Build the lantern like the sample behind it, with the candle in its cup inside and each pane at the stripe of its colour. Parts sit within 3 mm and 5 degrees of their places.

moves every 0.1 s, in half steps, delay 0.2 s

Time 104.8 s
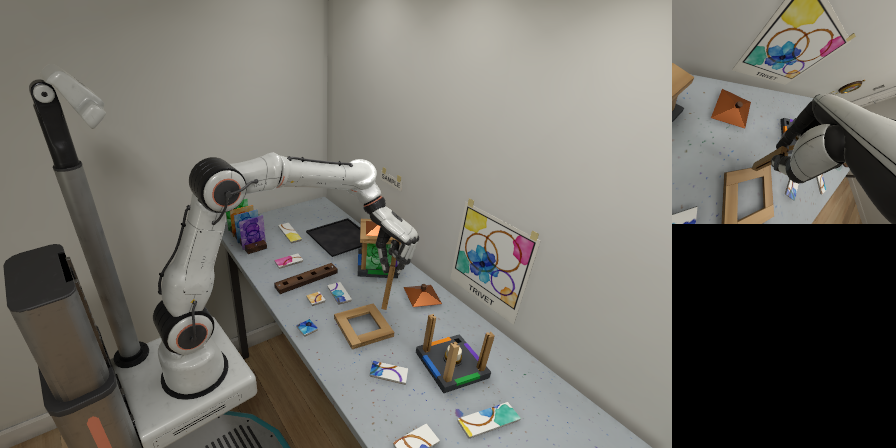C530 R550680495490597476598505481002t522548676i524579679m509564589r486562579l469560572e440594454

R600502450496470510500
R598502452497472508500
R598504452497472508500
R593506453498472510500
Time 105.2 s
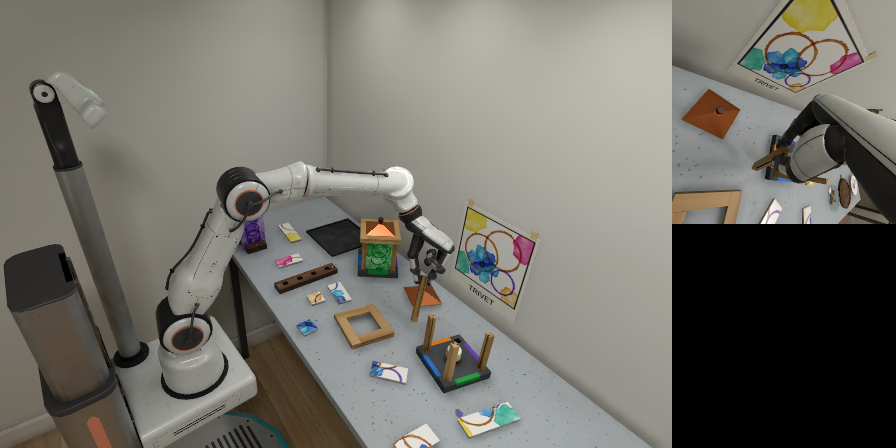C530 R572680484488595470599513502002t522548676i524579679m509564589r486562579l469560572e454600454

R589508457498474510500
R564514469499480506500
R538518482500488502500
R516512493500494500500
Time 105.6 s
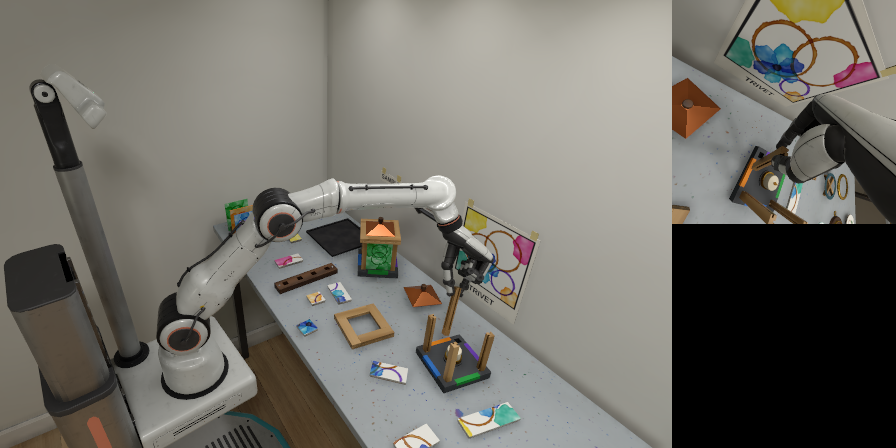C530 R592681474486593465595522522002t522548676i524579679m509564589r486562579l469560572e472614453

Rt504520494
hold
hold
hold
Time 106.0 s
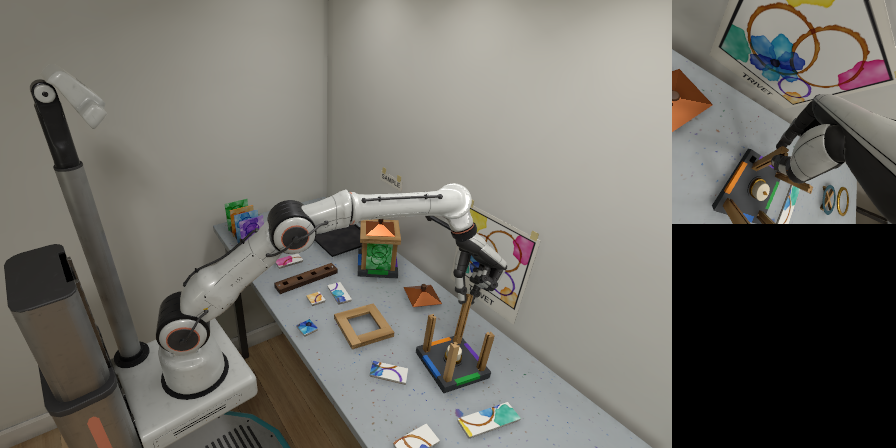C530 R597684471487592463593524527002t522548676i524579679m509564589r486562579l469560572e477619453

hold
R498498502
hold
R496498501
hold
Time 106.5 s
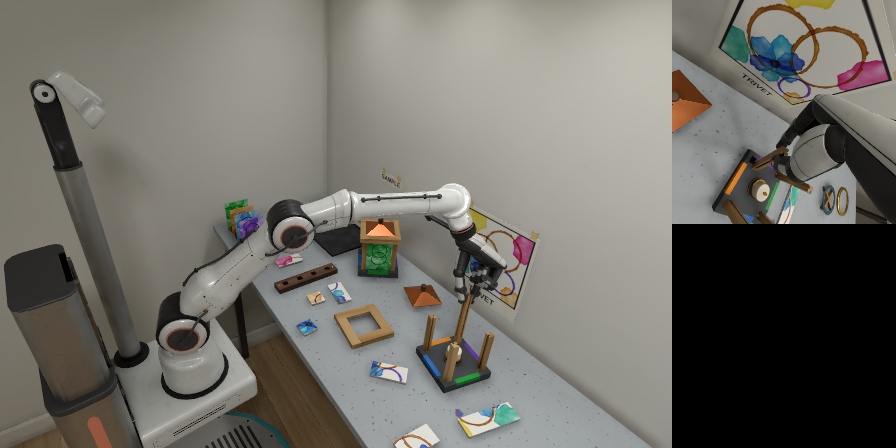C530 R598684471487592464593524527002t522548676i524579679m509564589r486562579l469560572e477618453

hold
hold
R501502506500502498500
R502506511
R502508511498502498500
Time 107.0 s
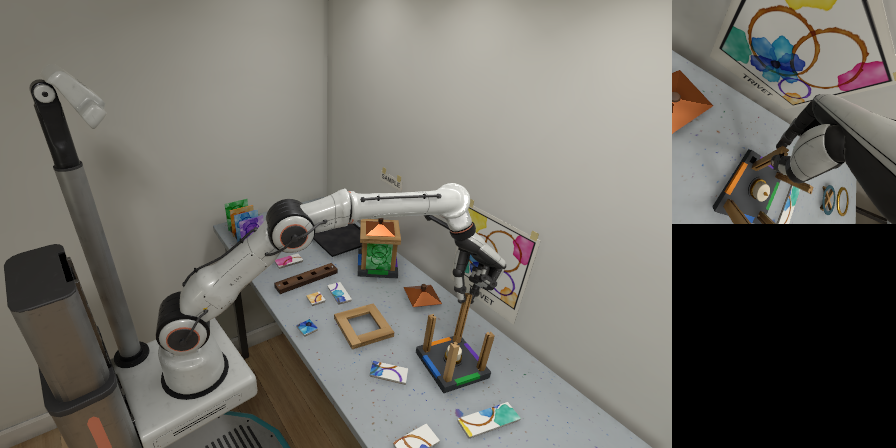C530 R597684472487592464593524528002t522548676i524579679m509564589r486562579l469560572e477618453

R501506508
R500502510
R500500512
R502500511
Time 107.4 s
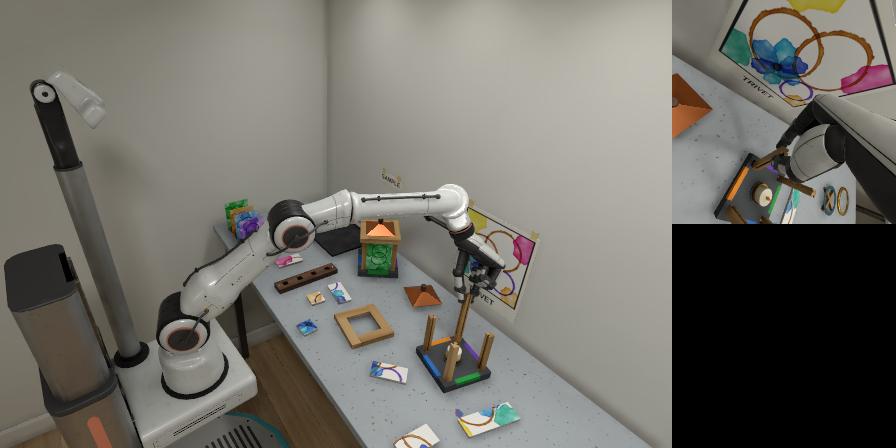C530 R598686474488592463594523526002t522548676i524579679m509564589r486562579l469560572e477619454

R503500507
R502498500504500499500
R499496492509500495500
R492492476520500491500
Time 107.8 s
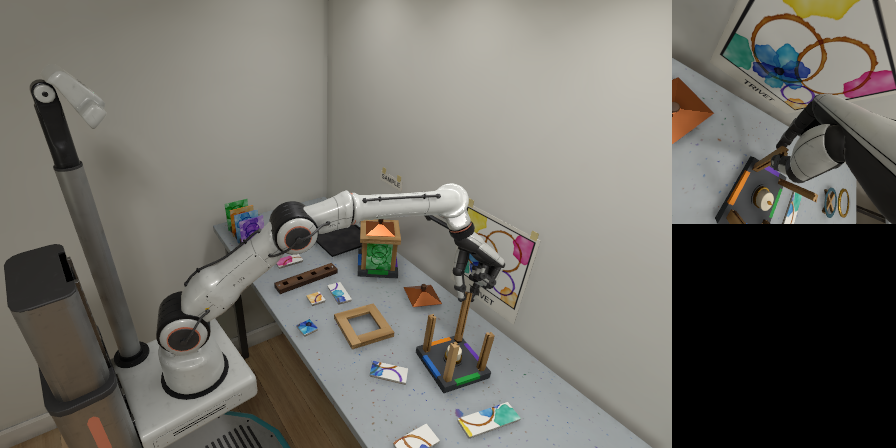C530 R599686476488592463594523526002t522548676i524579679m509564589r486562579l469560572e479621455

R484488463529500487500
R480488454533500483500
R477494457531500485500
R479502460529500487500
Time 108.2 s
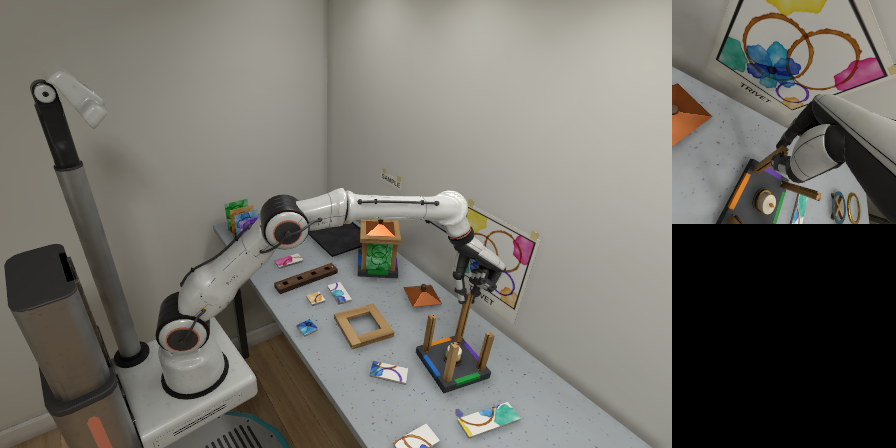C530 R598686472493597475595514529002t523548676i524579679m509564589r486562579l469560572e472612449

R482508462526500488500
R487512471517502493500
R493512483509502495500
R495506493
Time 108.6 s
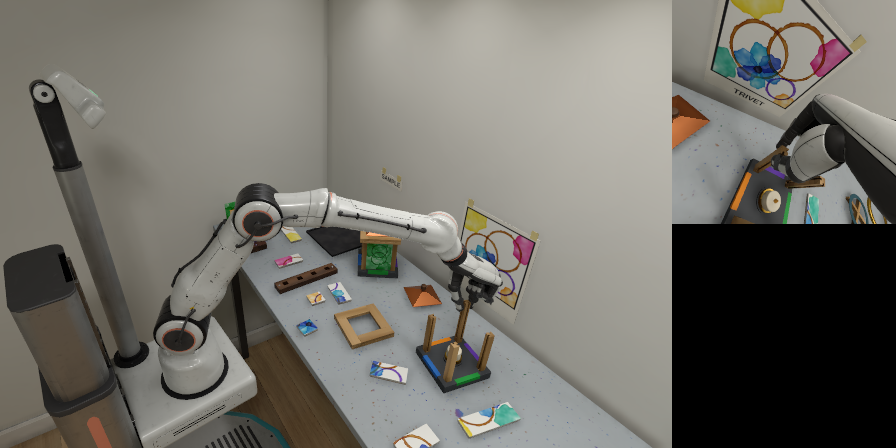C530 R595686465504600497595497531002t522548676i524579679m509564589r486562579l469560572e461603440

hold
hold
hold
Rt502510497i501490496
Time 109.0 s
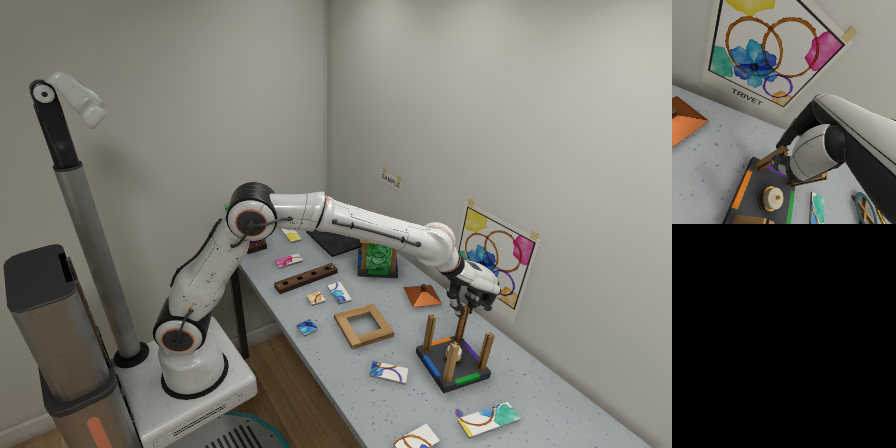C530 R594688463506600501595494530002t522548676i524579679m509564589r486562579l469560572e460601438

Rt500501500i500499500
Rt500499500i500501500
Rt500498500i500501500
Rt500498500i500501500
Rt500498500i500502500
R498498500
hold
Rt500501500i499503499m500497505r500497504l501498505
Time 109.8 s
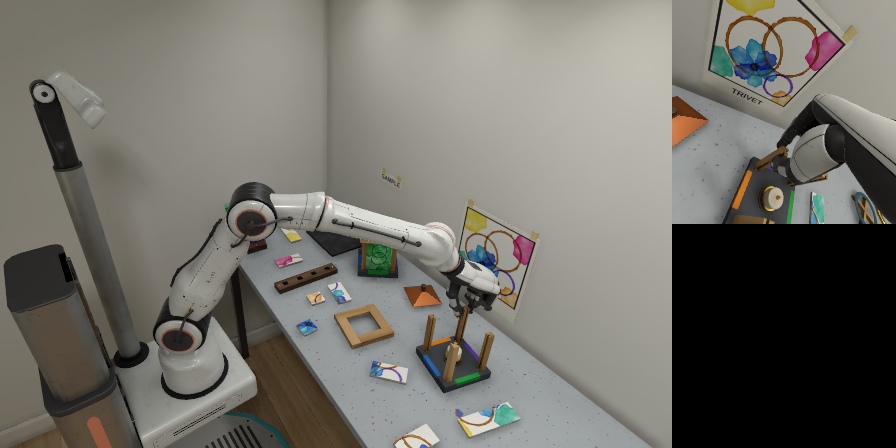C530 R594688463506600501595495530007t522545677i524582679m509564589r486562579l469560572e460601438

Rt500503500m500499505r500498504l500498504
R498490500t499498500i498507499m500499510r500497509l501497508
R498474500t499492500i498511500m500500506r500499506l500499505
R498458500t500490500i499511500l500501504
R498450500t500493500m500500503r500500503l501500502
